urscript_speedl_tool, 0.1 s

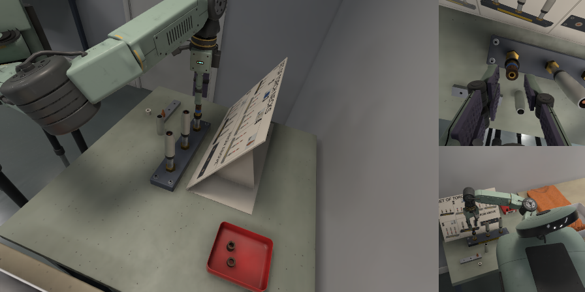R -11 363 562, 0 100 0, -8 0 -100, 32. Base. Camera 526, 10 71 70, 99 -14 0

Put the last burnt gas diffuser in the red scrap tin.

speedl(in_tool([0.000, 0.000, 0.036, 0.00, 0.00, 0.00]), a=5)
rq_move(188)
set_base([0.000, 0.000, 0.00])
